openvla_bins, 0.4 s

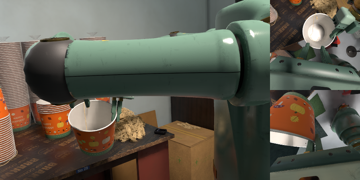R -69 100 888, -9 99 -10, 97 11 22, 5. L -171 41 778, 6 67 74, 100 -5 -4, 38. Camera 467, -6 -98 -20

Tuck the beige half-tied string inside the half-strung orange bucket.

128 128 128 128 128 128 1 128 126 125 128 128 128 89
